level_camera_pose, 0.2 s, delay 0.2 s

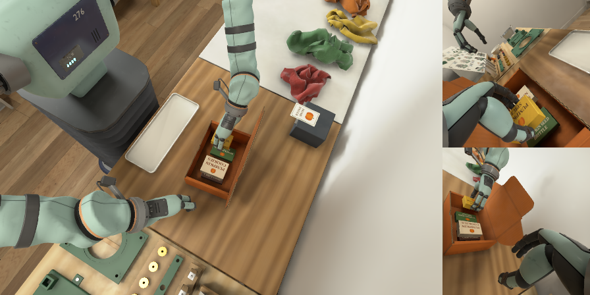R -73 579 82, 15 99 3, 96 -15 23, 40, tips 13 13 105, 18 65 105, 3 65 105. L 40 680 309, -1 100 0, 38 0 92, 39, tips 13 -10 105, 18 -62 105, 3 -62 106. Base. Camera 780, 5 92 38, 100 -6 0
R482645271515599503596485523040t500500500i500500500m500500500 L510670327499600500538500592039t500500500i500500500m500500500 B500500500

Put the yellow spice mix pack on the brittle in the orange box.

Rt500500499 L512685325500600500537500593024t501488499i500507499m500505499
